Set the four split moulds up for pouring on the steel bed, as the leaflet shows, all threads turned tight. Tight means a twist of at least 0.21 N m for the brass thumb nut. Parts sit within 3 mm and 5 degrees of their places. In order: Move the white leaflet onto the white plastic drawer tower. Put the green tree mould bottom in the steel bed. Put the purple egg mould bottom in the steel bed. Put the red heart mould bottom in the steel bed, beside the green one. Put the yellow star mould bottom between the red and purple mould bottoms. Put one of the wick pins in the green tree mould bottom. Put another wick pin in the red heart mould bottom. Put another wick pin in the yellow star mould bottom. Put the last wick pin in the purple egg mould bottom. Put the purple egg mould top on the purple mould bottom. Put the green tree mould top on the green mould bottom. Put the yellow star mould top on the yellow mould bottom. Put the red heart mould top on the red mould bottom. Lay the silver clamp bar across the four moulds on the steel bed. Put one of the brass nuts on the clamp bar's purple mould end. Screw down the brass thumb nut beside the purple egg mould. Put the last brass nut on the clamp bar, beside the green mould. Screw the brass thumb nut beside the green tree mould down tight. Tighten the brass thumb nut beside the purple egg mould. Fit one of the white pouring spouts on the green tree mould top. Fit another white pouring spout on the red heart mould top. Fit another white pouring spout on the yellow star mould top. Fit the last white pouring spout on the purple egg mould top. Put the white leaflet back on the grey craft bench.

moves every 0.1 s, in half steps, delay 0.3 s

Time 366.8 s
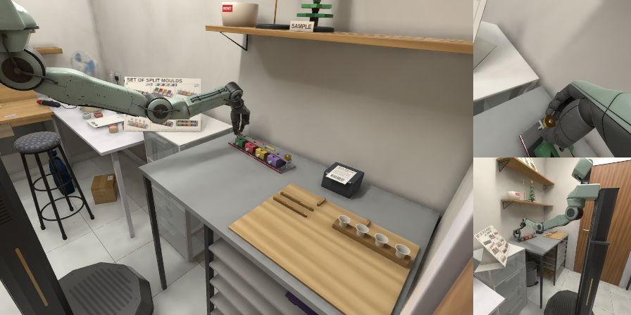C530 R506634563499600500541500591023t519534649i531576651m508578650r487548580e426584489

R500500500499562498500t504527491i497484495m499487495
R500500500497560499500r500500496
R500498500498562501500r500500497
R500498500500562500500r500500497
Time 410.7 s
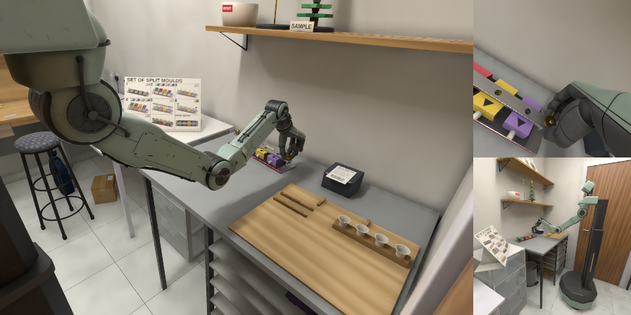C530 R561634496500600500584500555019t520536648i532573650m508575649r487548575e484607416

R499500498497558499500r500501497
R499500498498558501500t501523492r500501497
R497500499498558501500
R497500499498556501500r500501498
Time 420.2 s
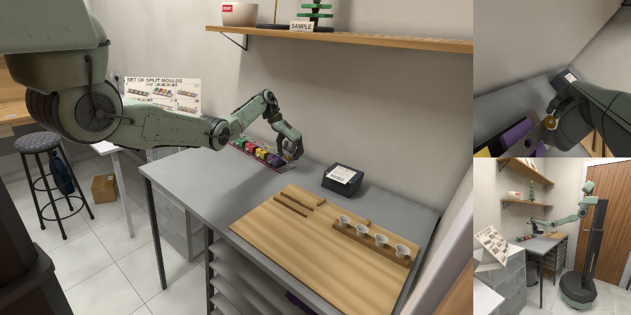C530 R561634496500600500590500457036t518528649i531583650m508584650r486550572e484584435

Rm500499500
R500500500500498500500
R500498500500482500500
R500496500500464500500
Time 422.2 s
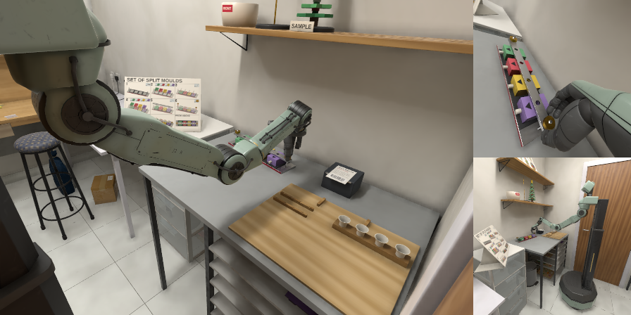C530 R561634496501600499518501598036t519528649i531584650m508584650r487549580e495599412

R500500500501474502500
R500502500500486500500
R499504498
hold
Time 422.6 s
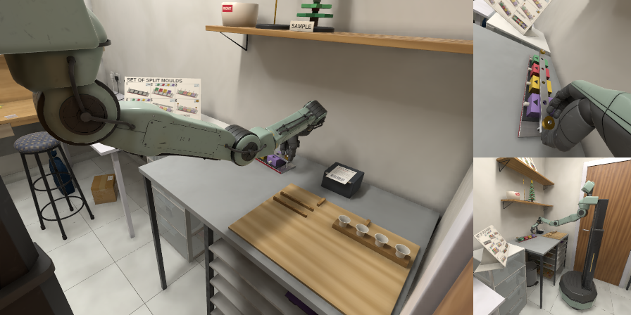C530 R561634496500600500479500598036t519528648i531584650m508584650r487549580e504585415

hold
hold
hold
hold
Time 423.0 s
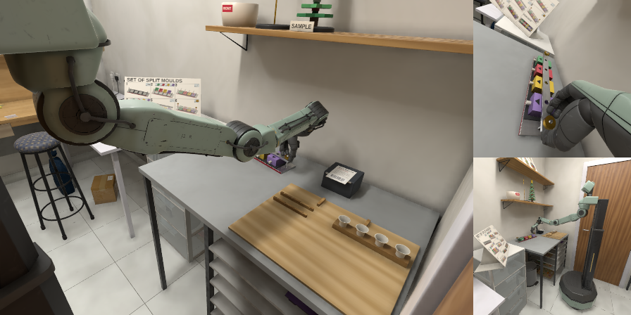C530 R561634496500600500476500597036t519528648i531584650m508584650r487549580e506582415

hold
R499500503
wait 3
Rt500503500i500497500m500497500
Rt500505500i500495500m500495500
R498500501500502500500m500495500
R498500501500506500500t500504500i500495500m500495500
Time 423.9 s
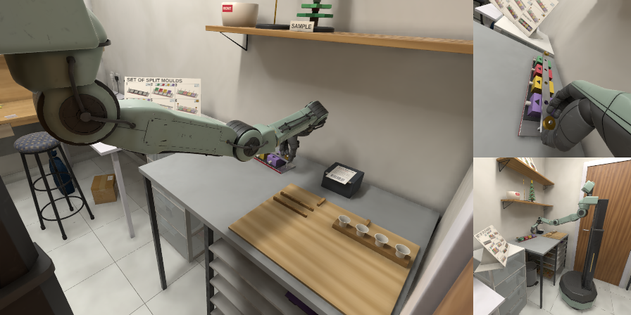C530 R561634496500600500476500597036t519528648i531584650m508584650r487549580e506581415

R500500500500516500500t500499500i500495500m500495500
R501500502500528500500i500495500m500495500
R498500501500542500500i500495500m500495500
R498500501500554500500i500495500m500495500
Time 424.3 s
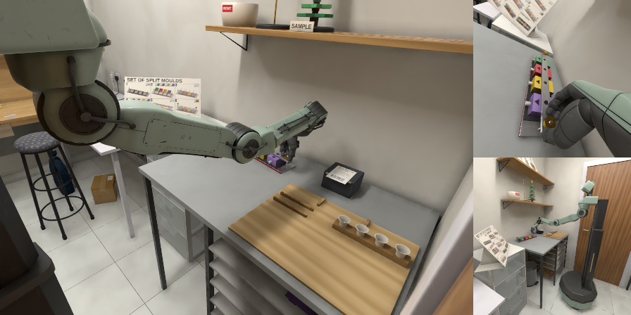C530 R561634496500600500479500598026t519532649i531577650m508577650r487549580e505583415

R498500501500558500500t501506499i499498499m500498499
R500500500500560500500t502517497i499495498m499493497r500500497
R501502497499560498500t503526493i498491497m499488494
R500500500499558498500t503527491i498489496m499485493r500500496
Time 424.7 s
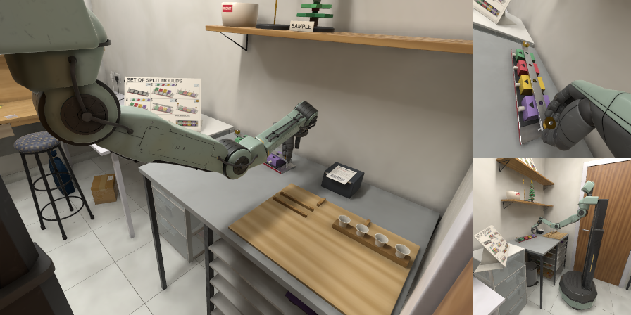C530 R561634497499600500514500599023t519530649i531572650m508574651r487549580e499595413

R500500500499558498500t503527491i498488496m499483492r500500497
R500500500499560498500r500500497
R500500500500560500500i498488496r500500497
R500500500498560501500t502523492i498489496m499484493r500501497
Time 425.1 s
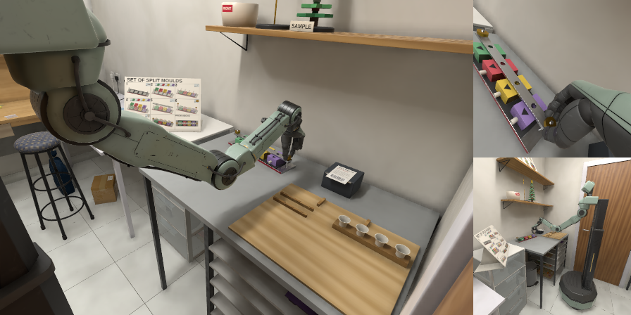C530 R561634496500600500556500583018t519535648i530571649m508574650r487549576e490604412

R500500500497560499500t502526491i498488496m499482492r500501497
R497500499497560499500r500501497
R497500499498560501500r500501497
R497500499498558501500r500501497
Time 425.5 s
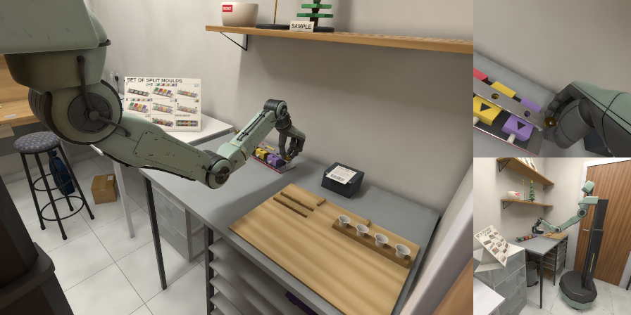C530 R561634497499600500587500550018t519535648i531571649m508574650r487549572e484606416

R497500499498558501500
R496500500498560501500
R496500500498560501500
R496500500498556501500
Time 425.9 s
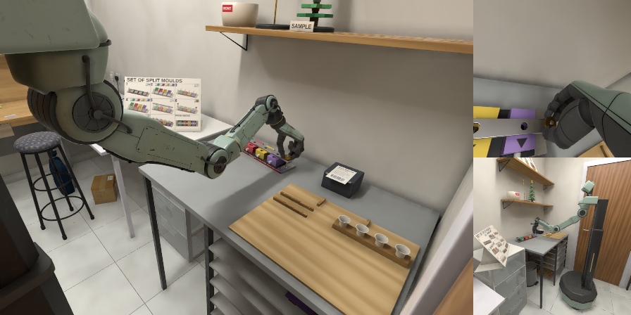C530 R561634496500600501600500507018t519535648i531571650m508575650r487551568e482602423

R496500500498542501500
R494500500498528501500
R494500500499514503500
hold
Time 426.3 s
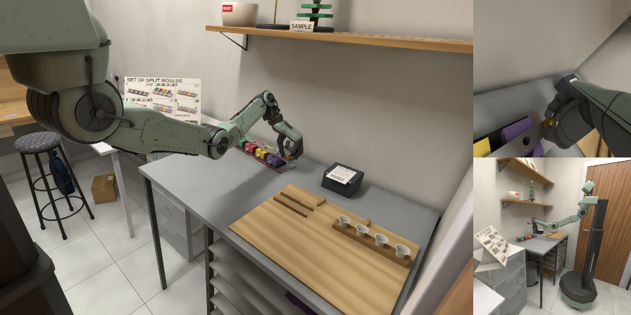C530 R562634496501600500594500465018t519535648i531570650m508575651r487551568e483590431

hold
R498498501500500500500
hold
hold
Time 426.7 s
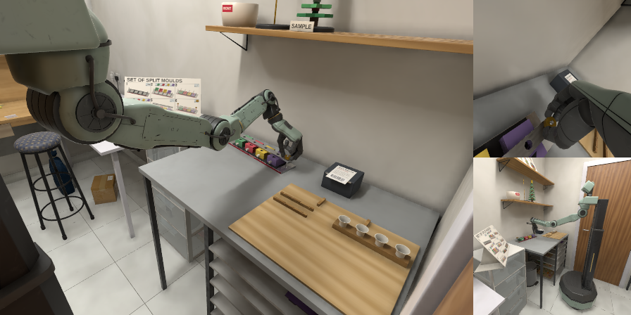C530 R562634496500600500590500457018t519535648i531571650m508575651r487551568e484584435

hold
R500500500500500500500
hold
hold
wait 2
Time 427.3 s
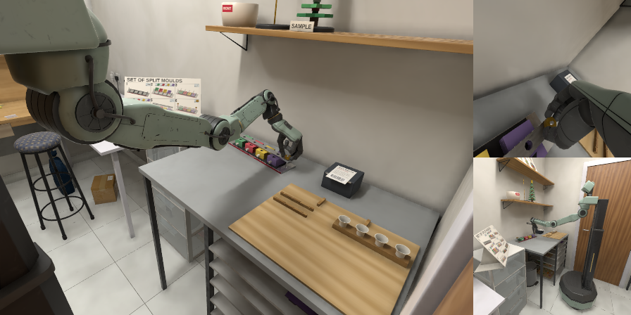C530 R562634496501600500590499457018t518535648i531570649m508574651r487551568e483584435

R497498499t501514496i499495498m500490496
R494500500501500502500t499500500i500499500m500499500
R494500500t500499500i500501500m500501500
R494500500499500503500
Rt500499499i500500499m500500499
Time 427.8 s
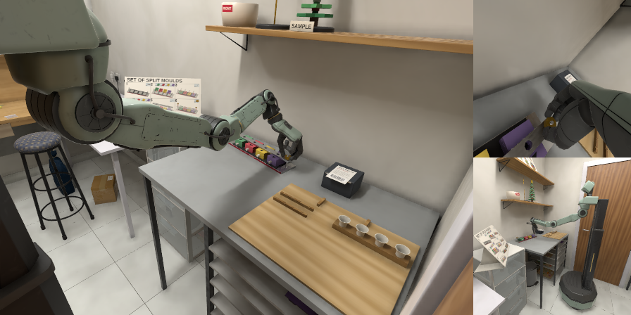C530 R562634496501600500590499457019t518535648i531571650m508575651r487551568e483584435

Rt500499500i499500499m500500499
Rt500495500i499503499m499503499r500500501
Rt501493501i500511500m500507499r500498506
Rt501495501i499512500m500507499r500499506
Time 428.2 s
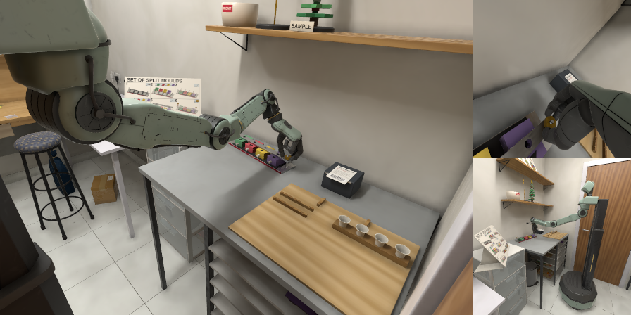C530 R561634496500600500590500457023t518533648i531574650m508578651r487551568e484583435

Rt501499500i500509500m500504499r500499507
Ri500501500m501500500r500499506
Rm500499500r500499505
Rm500499500
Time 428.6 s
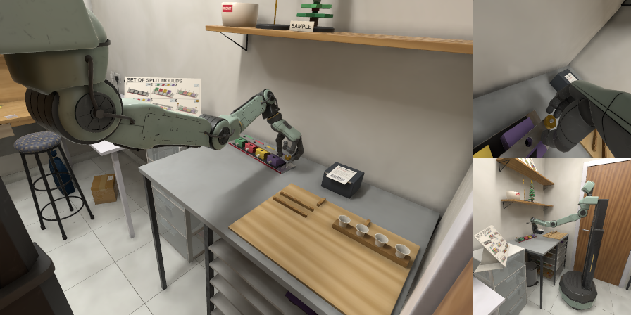C530 R561634496500600500590500457039t519527649i530585650m508585650r487549573e483584435

Rm500499500r500500502
R500498500500490500500
R502496499500470500500
R502496499500456500500
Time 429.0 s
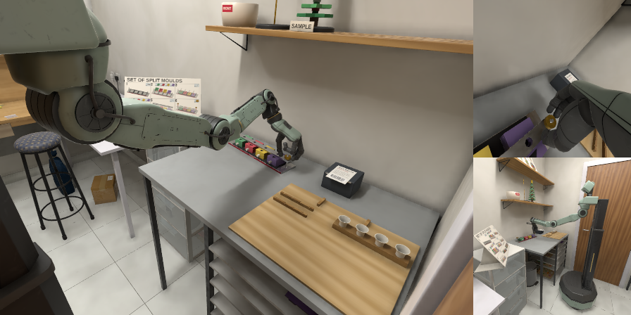C530 R561634496500600500590500457037t519528648i531584650m508584650r487548579e483584435

R499498498500442500500
R499500498503430501500
R499500498503426501500
R502500499500426500500
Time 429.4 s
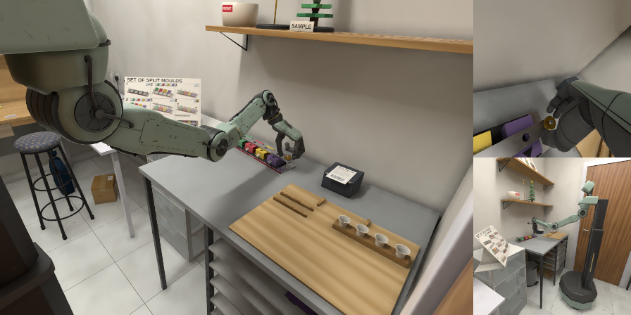C530 R561633497500600499598500481036t519528648i531584650m508584650r487548580e482592431

R500500500500426500500
R500500500503424501500
R502500499503426501500
R502500499501428502500
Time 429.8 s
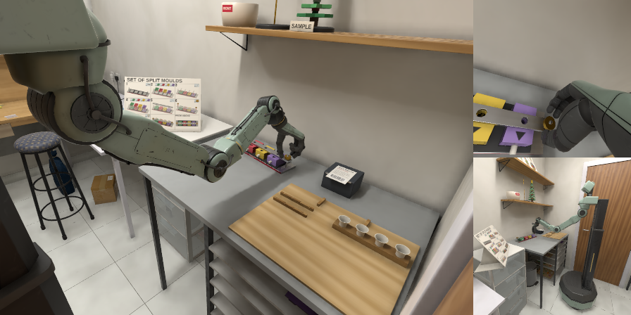C530 R561633496500600499593500536036t519528648i531584650m508584650r487548580e482604420

R500500500501428502500
R500500500503428503500
R502500499501430504500
R502498499501430502500
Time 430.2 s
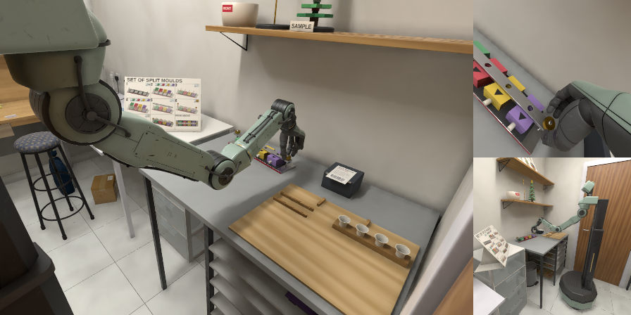C530 R561633496501600499560501580036t519528648i531584650m508584650r487548580e487605414

R500498500501430502500
R500500500501438504500
R500498500501450504500
R499500498501466502500
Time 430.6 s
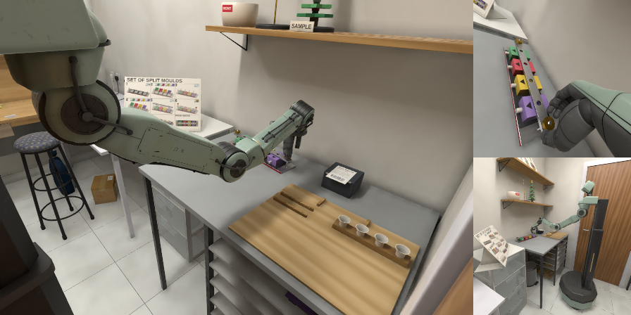C530 R561633496501600499510501599036t519528648i531584650m508584650r487548580e497597413

R499502498500482500500
R500504500
R500502500500498500500
hold
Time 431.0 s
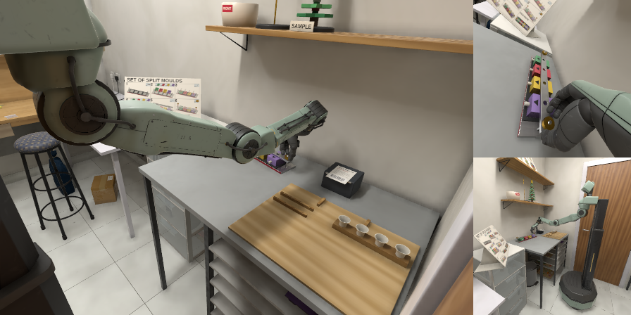C530 R561634496500600500477500597036t519528648i531584650m508584650r487548580e505583415

hold
R500500500
hold
hold
Rt500501500i500499500m500498500
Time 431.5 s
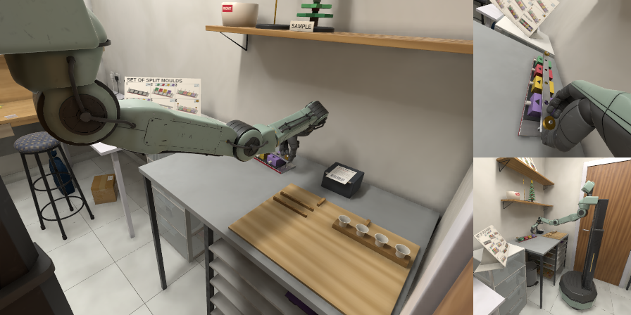C530 R561634496500600500475500597036t519528648i531584650m508584650r487548580e506581415

R501500497500502500500t500503500i500496500m500495500
R501500497500504500500
R499500498500506500500t500503500i500496500m500495500
R500498500500514500500t500503500i500496500m500495500
R500500500500528500500m500495500
R498500501500542500500t500503500i500496500m500495500
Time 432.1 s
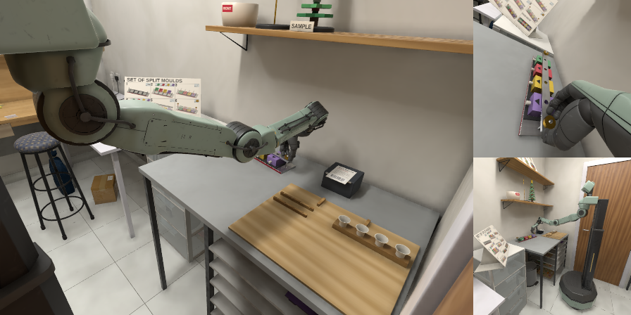C530 R561634496500600500477500597029t519531648i531581650m508579650r487548580e506582415

R498500501500554500500t500503501i500496501m499500500
R500500500500558500500t500499500i500496500m500501499
R498500501500560500500t501505499i499499499m500496498r500500499
R498502501500560500500t503516495i499495497m500490496r500500497
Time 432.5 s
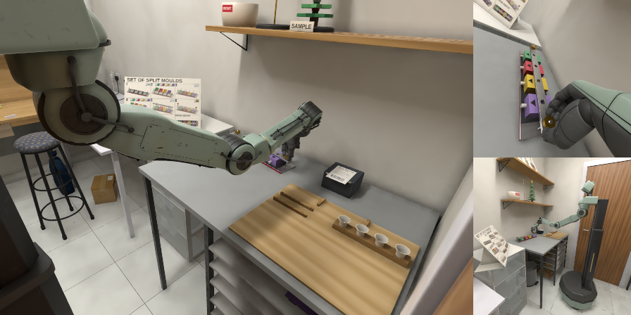C530 R561634496500600500502500600023t519533648i531577650m508575650r487548580e501591413

R500500500499558498500t504526492i498491497m499485495r500500496
R500500500499558498500t504527491i499490497m499484494
R500500500499560498500t503523493i499492498m499485495r500500497
R500500500498560501500t504524492i499492497m499485494r500500497
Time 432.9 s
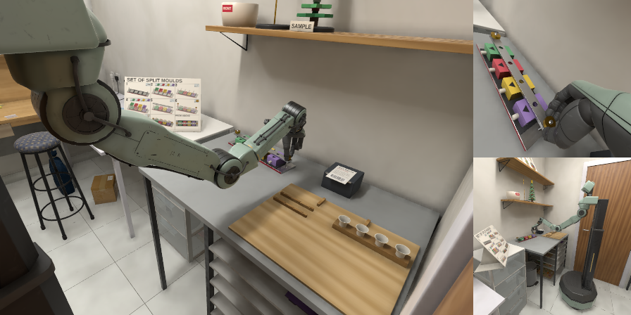C530 R561634496499600500546500589021t519535648i530574649m508575650r487548578e492603412

R500500500498560501500t503522493i498493497m499486494r500500497
R500500500497560499500t504520494i498494498r500501497
R498500501497560499500t505522493i498493498r500501497
R500500500499560498500t505517495i499495498m500488495r500501497
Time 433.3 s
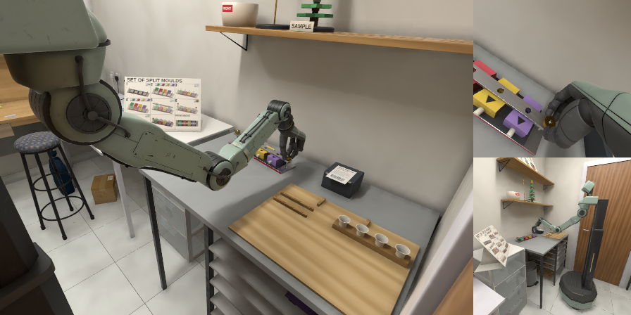C530 R561634496499600500580500560019t518536648i531573649m508575650r487549574e486607414

R500500500500560500500t505520494i499493498m500487495r500501497
R500500500498560501500t505523493i498492498m499486495
R498500501498560501500t505520494i498493498m499487495r500501498
R498500501498558501500t505517495i498495498m499488495r500501498
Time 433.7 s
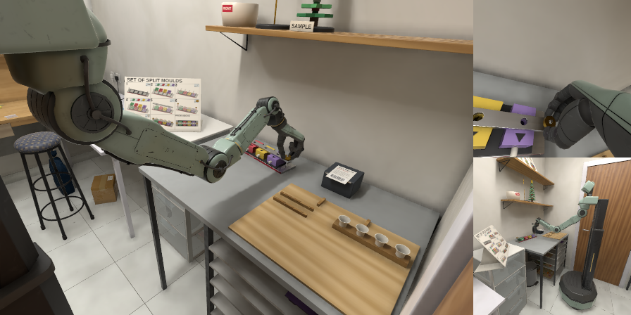C530 R561634496500600501598500518019t518536648i531574649m508575650r487550570e482604420

R500500500498556501500t506520494i498493498m500487494r500501499
R500498500500544500500t506523493i498492498m500486494
R500498500500528500500t507525491i498490497m499484493
R500498500500514500500
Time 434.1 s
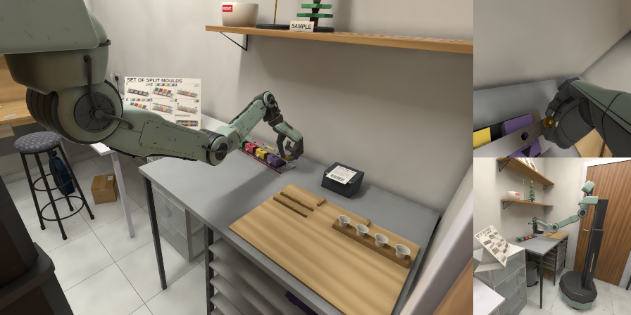C530 R561634496500600500597501474019t517536648i531574649m508574650r487551567e482594429

hold
hold
Rt506520494i498492497m500488495
Rt502508498i499497499m500495498
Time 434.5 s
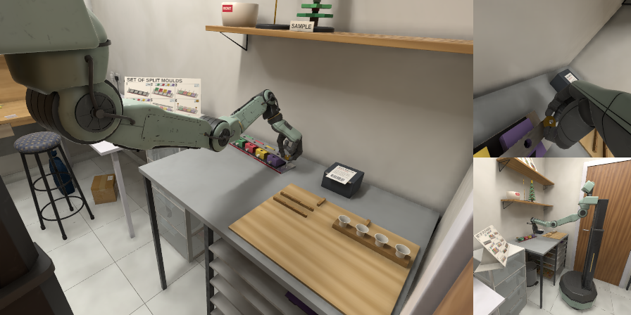C530 R561634496500600500590500457018t517536648i531573649m507574650r487551567e484585434

Rt500499500i500501500m500501500
hold
Ri500501500
Rt501500500i500501500m500501500
Rt501498500i500502500m500502500
Rt501494500i500507500m500508499r500499503
Rt502493500i500509500m501509499r500499506
Rt501496501i500506501m501505500r500499506
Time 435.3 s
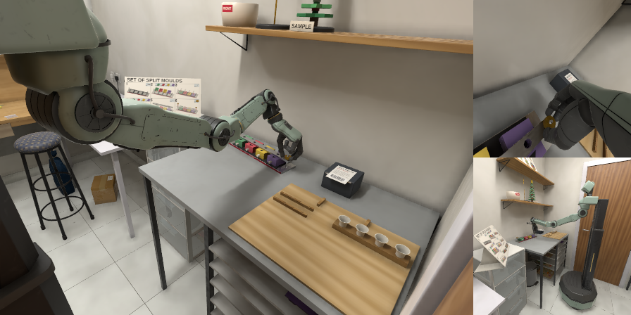C530 R561634496500600500590500457023t517534648i531576649m507576650r487551567e484584434

Rt501500500r500499507
Rt501501500r500499506
R500500500500498500500r500499505
R500498500500482500500
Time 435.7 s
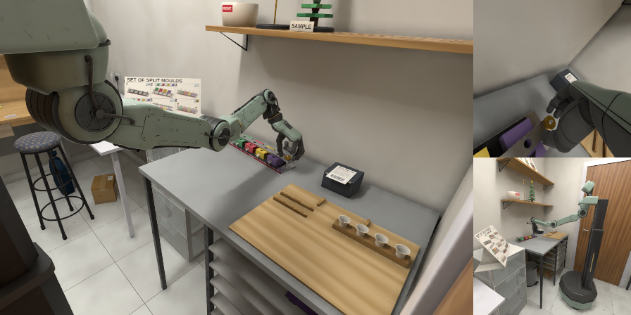C530 R561634496500600500590500457038t519527648i531584650m508584650r487550573e484584434

R500496500500464500500
R499496498500450500500
R499498498500436500500
R500500500500428500500
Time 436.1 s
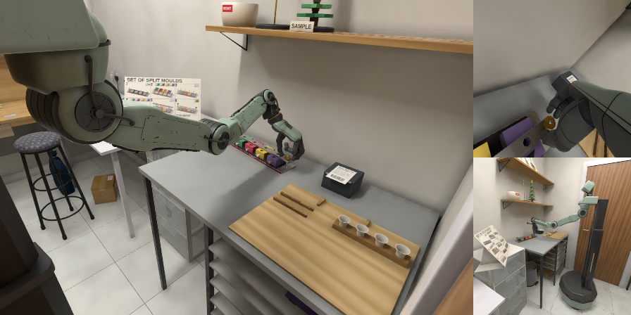C530 R561634496500600500594500466036t520529648i531584650m508584650r487549579e483587433

R500500500500426500500
R500500500503426501500
R502500499503426501500
R502500499503426501500
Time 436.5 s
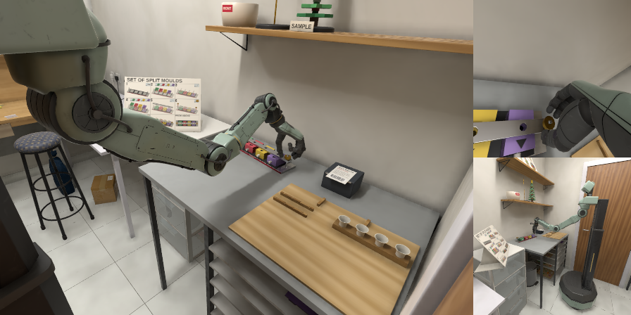C530 R561633496500600499599500514036t520529648i531584650m508584650r487549579e482600424

R500500500501426502500
R500500500501428502500
R500500500503430501500
R501500497503430501500
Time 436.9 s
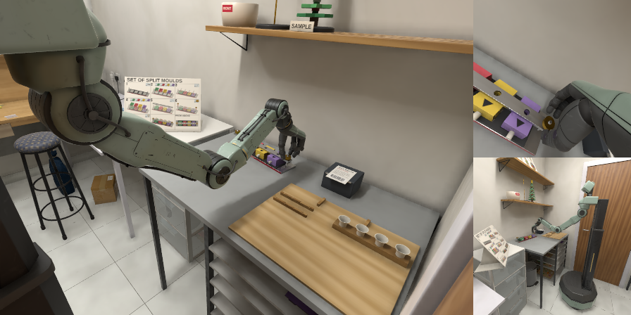C530 R561633496500600499576500565036t520529648i531584650m508584650r487549579e485606415

R502500499501428504500
R500500500501428504500
R500498500501434502500
R500498500501444502500
